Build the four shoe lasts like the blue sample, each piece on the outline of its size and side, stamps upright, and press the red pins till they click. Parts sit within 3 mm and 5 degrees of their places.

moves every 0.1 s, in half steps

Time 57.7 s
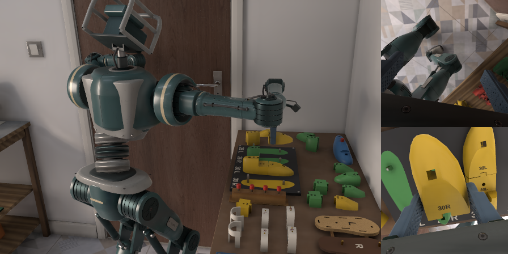C521 R574651592501600500481500402060e554595524 L439632651500600500598500522110e383587700

R479502372498504502500e425484391
R478502368
R479502374500502500500
R481506383
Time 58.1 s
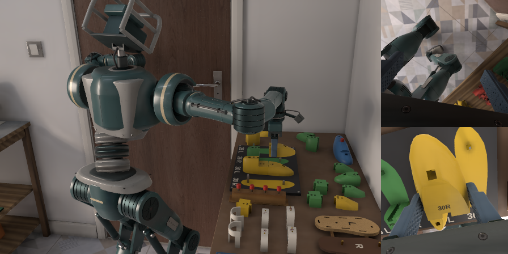C521 R569652565500600500479500402060e536591502 L439632651500600500598500522110e383587700

R483512403e420494443
R490534437
R495556466500502500500
R499570488
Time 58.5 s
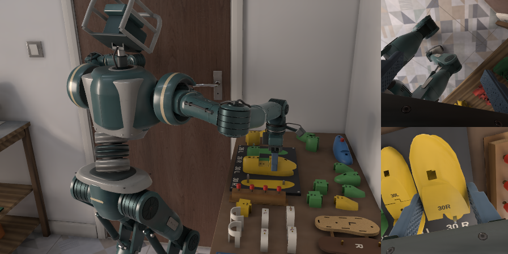C521 R567660554500600500478500402060e524590495 L439632651500600500598500522110e383587700

R499568496
R500548502
R500526500
hold
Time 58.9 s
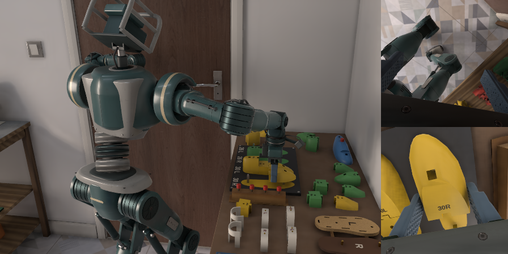C521 R567669553500600500478500402060e527590496 L439632651500600500598500522110e383587700

hold
hold
R500500502
Re500508500
hold
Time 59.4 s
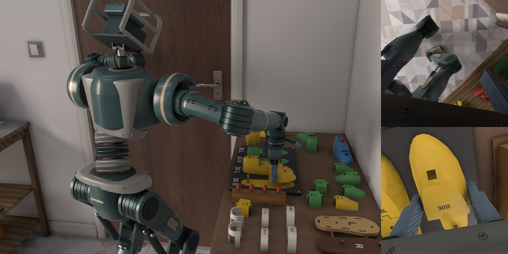C521 R567670554500600501478501402060e527590496 L439632651500600500598500522110e383587700

hold
hold
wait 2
R496502499
R494504499
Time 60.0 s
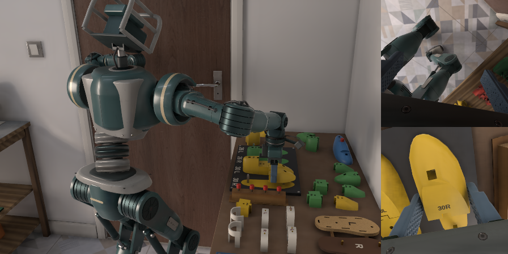C521 R566670554500600501478500402060e526591496 L439632651500600500598500522110e383587700

R496504499
R498506500
R500510500
R500516500
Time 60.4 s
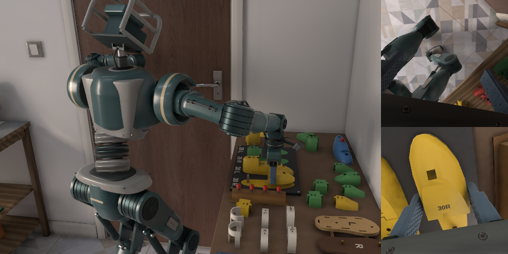C521 R566672554500600501478500402060e527591496 L439632651500600500598500522110e383587700

R500518500
R500518500
R502514500
R502512500
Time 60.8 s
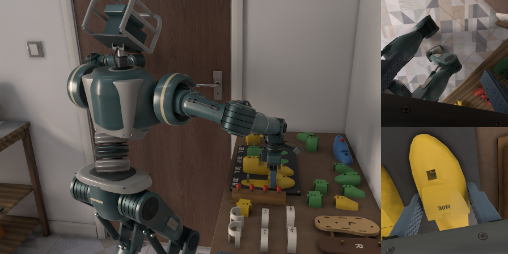C521 R566675554500600501478501402060e528591497 L439632651500600500598500522110e383587700

hold
R500502500
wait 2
R500502500500500500511
hold
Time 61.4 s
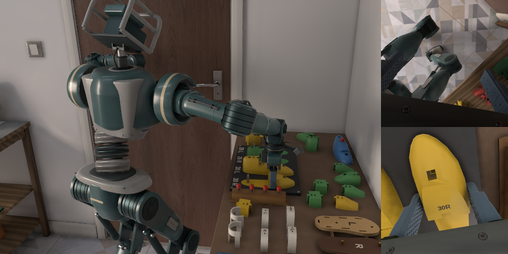C521 R566676554500600501478501402063e528591497 L439632651500600500598500522110e383587700

hold
hold
hold
hold
R500488500
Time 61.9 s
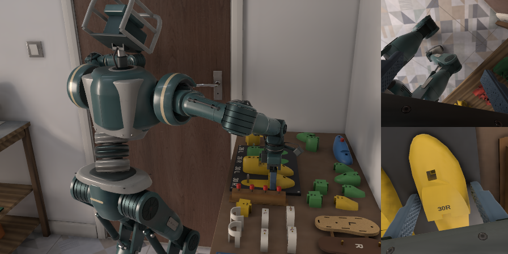C521 R566676554500600501478500402071e528591497 L439632651500600500598500522110e383587700

R500472500
R498440500e481498490
R500414500500502500500e474500485
R507400503500506500500e484502491
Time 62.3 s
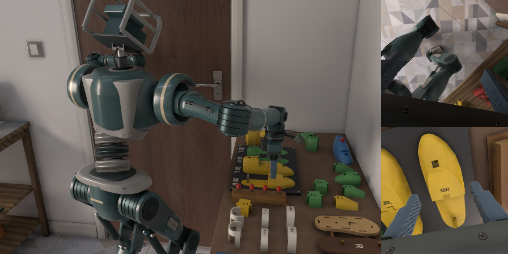C521 R566662554500600501477501403071e525590495 L439632651500600500598500522110e383587700

R519406502500514500500e498500500
R542432507500532500500e519500510
R563464509500548502500e540506524
R576486512500556502500
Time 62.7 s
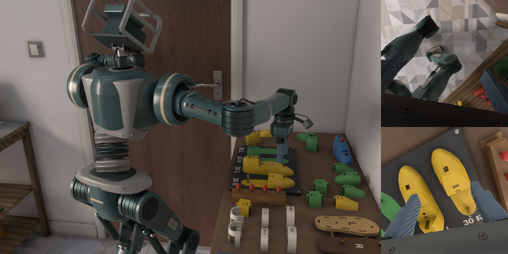C521 R576650555500600501453500412071e528591497 L439632651500600500598500522110e383587700

R574496511500554500500
R551502508500538498500
R529500504500522498500
hold
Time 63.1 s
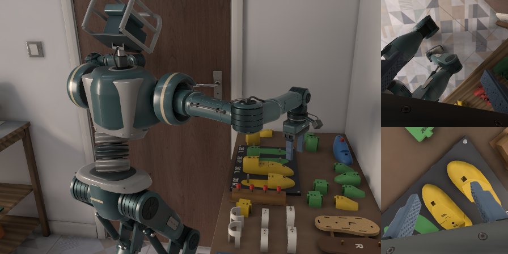C521 R586650556500600501433500426071e535591502 L439632651500600500598500522110e383587700

R504500499500502500500
hold
hold
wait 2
B503500504
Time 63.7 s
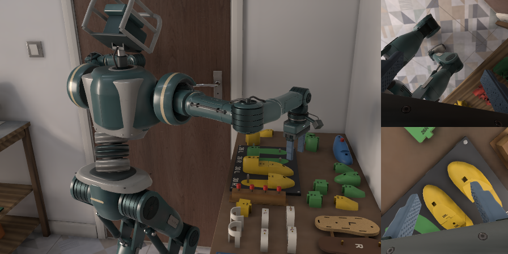C521 R586650556500600501433500426071e535591502 L439632651500600500598500522110e383587700

B511499516
B523498534
B535497551
B543497562
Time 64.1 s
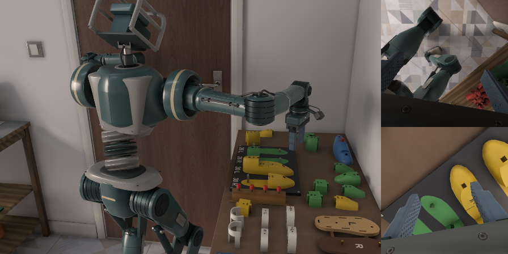C521 R594650581500600501442501419071e546591518 L438632660500600500595500532110e378587702

B547497567
B548497568
R498500500 B544497564
B537497554
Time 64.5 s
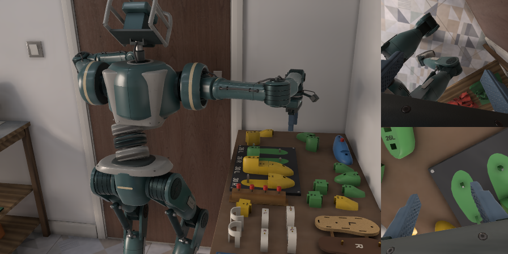C521 R602650629500600500458500409071e568591558 L434632676500600500587500550110e366587706

B526498538
B514499520
hold
hold
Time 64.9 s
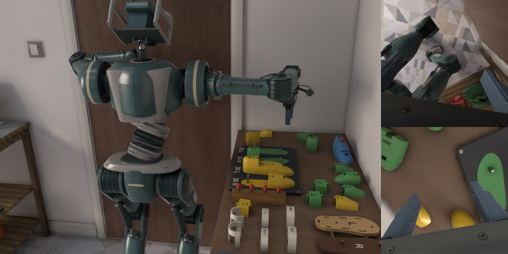C521 R602650642500600500463500407071e574591574 L432632680500600500584500554110e362587707

hold
hold
hold
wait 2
R505502503500504500500
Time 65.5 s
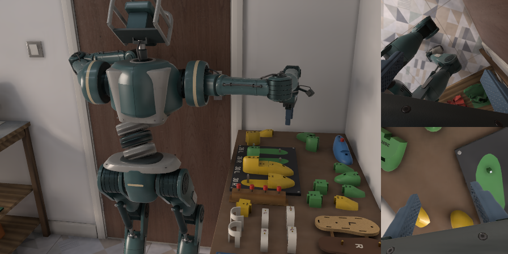C521 R602650641500600501463500407071e573591573 L432632680500600500584500554110e362587707

R514504507500512500500
R534508517500530500500
R557510529500546500500
R576516541500562500500
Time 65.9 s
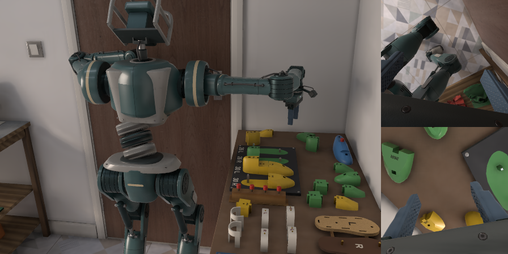C521 R609651645500600501445500416071e576591578 L432632680500600500584500554110e362587707

R585524545498572500500
R583536542498570500500
R569542536500558500500
R546534523500538498500
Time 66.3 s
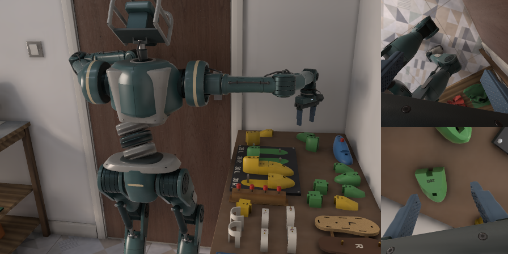C521 R626658653499600500413499451071e582594594 L432632680500600500584500554110e362587707

R523520513500520498500
R509510504500508498500
hold
hold
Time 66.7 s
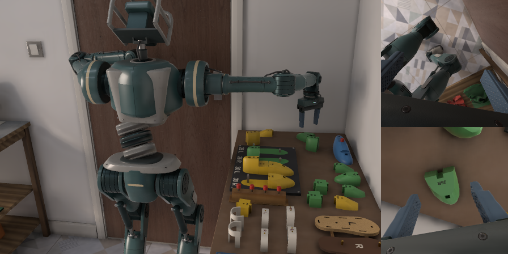C521 R629661654500600500409500459071e583595598 L432632680500600500584500554110e362587707

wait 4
R500500498
hold
hold
hold
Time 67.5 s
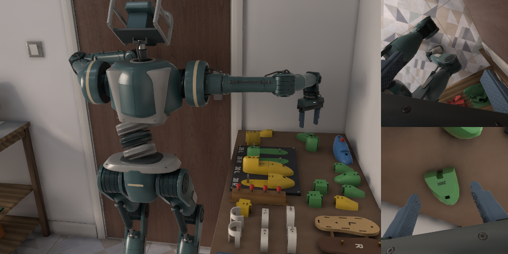C521 R629661654500600500409500459071e583595597 L432632680500600500584500554110e362587707

R501512506
R504522509502500500500
R504528507
R503528503
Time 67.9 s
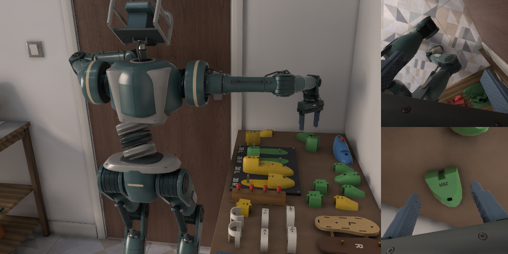C521 R630665655500600500409500459071e583595599 L432632680500600500584500554110e362587707

R500538502
R500548502
R500550500
R500546500
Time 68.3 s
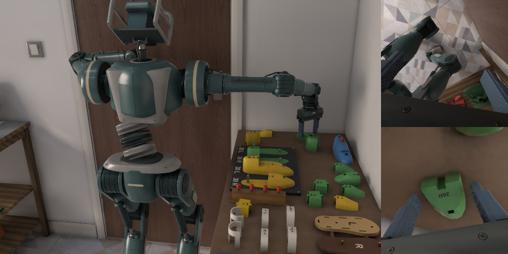C521 R630674656500600500409500459071e584596601 L432632680500600500584500554110e362587707

R500536500
R500524502
R500512500
hold
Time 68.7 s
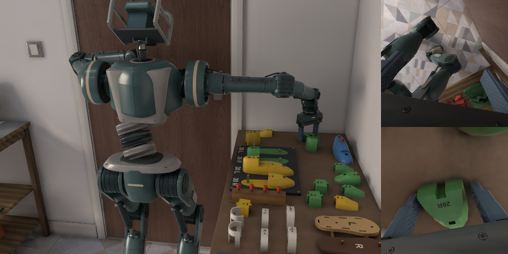C521 R630679656500600501409501459071e584597603 L432632680500600500584500554110e362587707

hold
R500500500500500500473
hold
hold
hold
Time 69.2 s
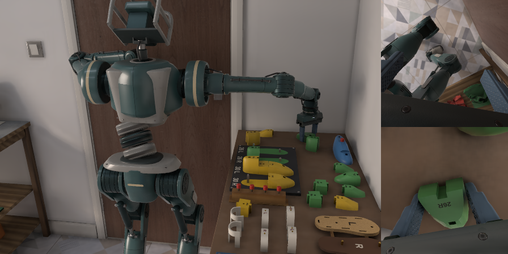C521 R630679656500600501409501459058e584597603 L432632680500600500584500554110e362587707

hold
hold
R500486500500500500490
R500468500500500500490
R500434500500500500490
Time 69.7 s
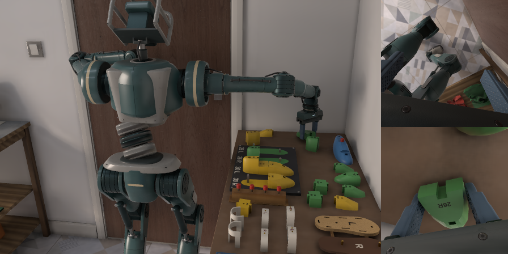C521 R630675656500600500409500459057e584597602 L432632680500600500584500554110e362587707

R500404500
R493388497500504500500
R481394496500512500500
R450422494500532500500
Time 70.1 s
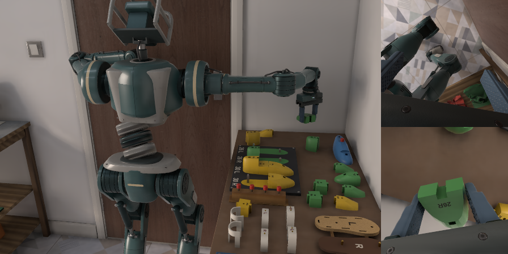C521 R627653655501600501406501465057e583594596 L432632680500600500584500554110e362587707

R417452493498554502500e487496450
R388478491498572502500e483498440
R373494489498580502500e482498443
R375500490500578502500e481494451
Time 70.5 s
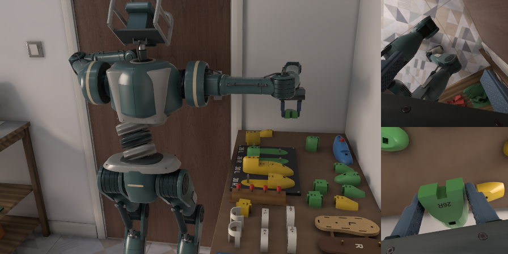C521 R604649654501600500401501515057e579593585 L432632680500600500584500554110e362587707

R388502491500570502500e486498464
R423502494500550502500
R458502497500528502500
R482504500
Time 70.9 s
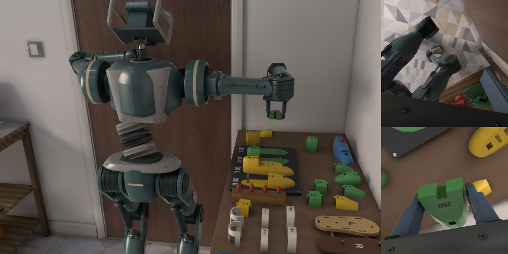C521 R590649653501600500410500544057e577592579 L432632680500600500584500554110e362587707

hold
R500500500
hold
B499500500
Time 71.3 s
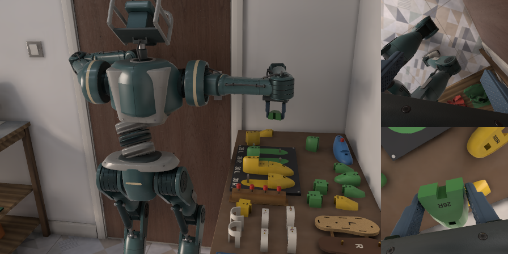C521 R589649653500600500410500544057e577592579 L432632680500600500584500554110e362587707

B492498500
B481494500
B467489500
B455485501
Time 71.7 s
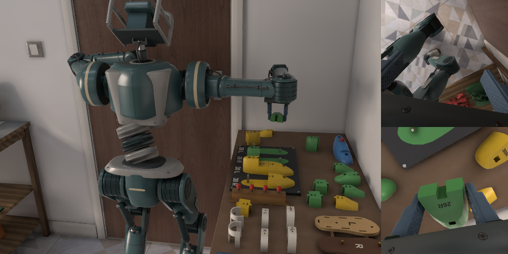C521 R590649643500600500410500544057e578592572 L433632670500600500584500554110e363587699

B446483501
B441482501
B440481501
B443481501
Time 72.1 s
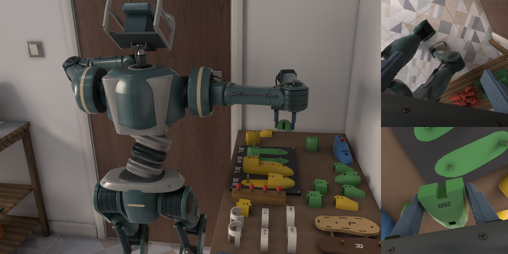C521 R593649618500600500410500544057e580592547 L435632644500600500584500554110e365587674

B450484501
B459487500
B471491500
B485495500
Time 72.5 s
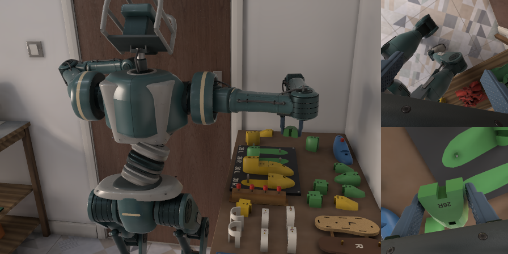C521 R594649601500600501410500544057e582592529 L437632627500600501584500554110e367587655

hold
hold
hold
hold
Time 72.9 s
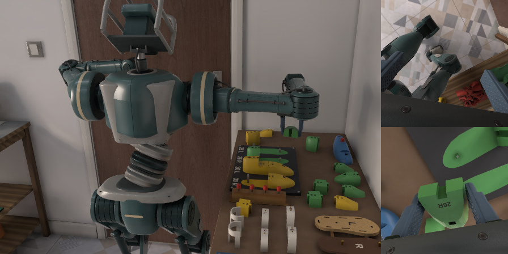C521 R594649601500600500410500544057e582592528 L437632628500600500584500554110e367587654

hold
hold
R498500498500506500500
R491502498500518500500
R481504498500540500500
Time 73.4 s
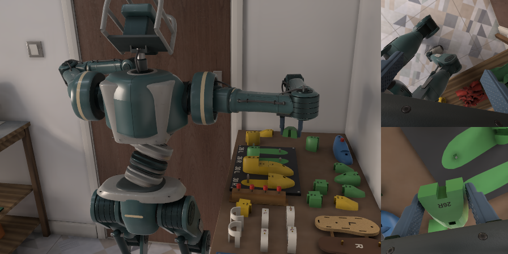C521 R593649601500600500414500552057e582592528 L437632628500600500584500554110e367587654

R472506496500564500500
R466506493500580500500
R461506492500588502500e496504489
R459506492500592502500
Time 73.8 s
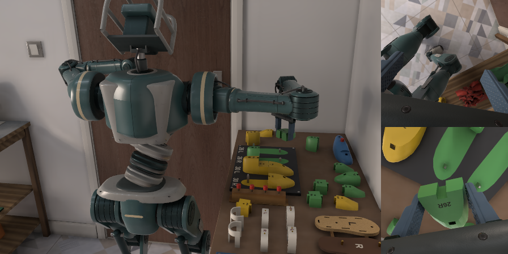C521 R586651600500600500456500590057e581592526 L437632628500600500584500554110e367587654

R459506492498592502500
R461508492498586500500
R466512493500578500500
R476528495500554500500
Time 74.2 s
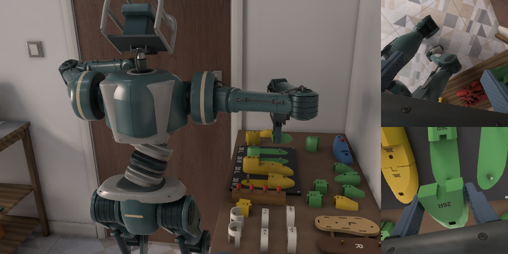C521 R578653598500600500513500599057e580591524 L437632628500600500584500554110e367586654

R487546497500528502500
R496562501500512500500e506506507
R500568500500504500500
R500552502
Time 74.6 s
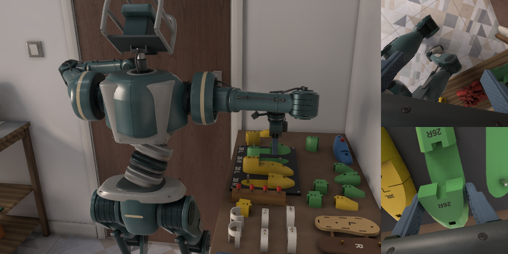C521 R577666598500600500522500598057e581592526 L437632628500600500584500554110e367587654

R500530500
R500512500
hold
hold
hold
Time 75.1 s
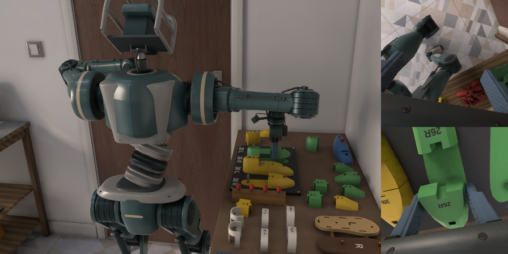C521 R578668598500600500521500598057e582591527 L437632628500600500584500554110e367587654

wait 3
R498498502
hold
hold
R500500502
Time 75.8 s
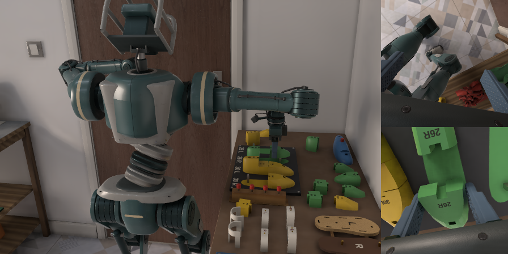C521 R577668598500600500521500598057e582591528 L437632628500600500584500554110e367587654

hold
hold
R499504504500500498500
R496510509
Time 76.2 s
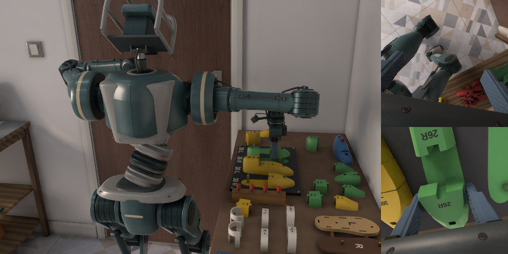C521 R577669599500600500521500598057e582592528 L437632628500600500584500554110e367587654

R496514509500500498500
R499514504
R500516502
R500518502
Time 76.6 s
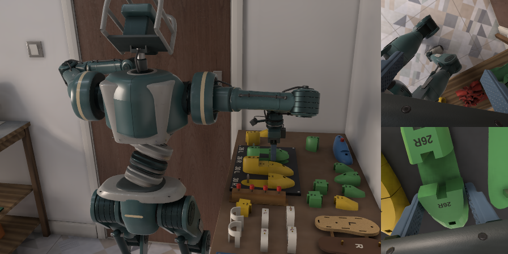C521 R577672600501600500521500598057e583592531 L437632628500600500584500554110e367587654

R500518500
R500518500
R500516500
R500512500
